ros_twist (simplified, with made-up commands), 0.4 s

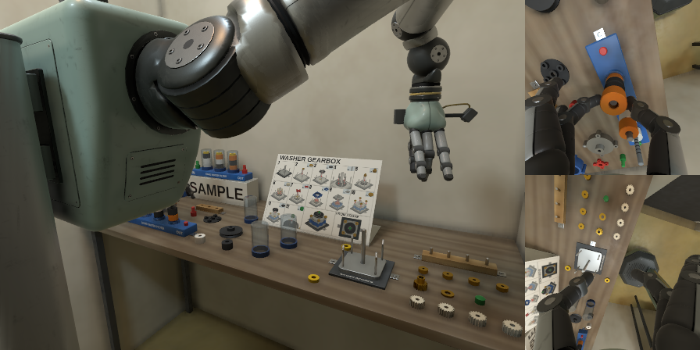R 520 -405 1140, -1 -1 -100, -93 -37 1, 56, tips 0 -38 145, 23 101 131, 0 35 147, -23 102 129. L 521 442 949, 4 -1 -100, -92 39 -4, 31, tips 0 27 145, 23 -77 145, 0 -22 146, -23 -77 146. Base. Camera -210 -489 1291, 80 55 -22, 56 -83 -3

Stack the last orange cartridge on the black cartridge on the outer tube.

right_twist: {linear: {x: 0.000, y: 0.000, z: 0.000}, angular: {x: 0.00, y: 0.00, z: 0.00}}
right_gripper: {position: 0.056}
right_thumb: {thumb_x: 0.000, thumb_y: 0.000, thumb_z: 0.000}
right_index: {index_x: 0.000, index_y: 0.000, index_z: 0.000}
right_middle: {middle_x: 0.000, middle_y: 0.000, middle_z: 0.000}
right_ring: {ring_x: 0.000, ring_y: 0.000, ring_z: 0.000}
left_twist: {linear: {x: 0.001, y: 0.003, z: -0.044}, angular: {x: 0.00, y: 0.00, z: 0.00}}
left_gripper: {position: 0.016}
left_thumb: {thumb_x: 0.000, thumb_y: 0.000, thumb_z: 0.000}
left_index: {index_x: 0.000, index_y: 0.000, index_z: 0.000}
left_middle: {middle_x: 0.000, middle_y: 0.000, middle_z: 0.000}
left_ring: {ring_x: 0.000, ring_y: 0.000, ring_z: 0.000}
cmd_vel: {linear: {x: 0.000, y: 0.000}, angular: {z: 0.000}}
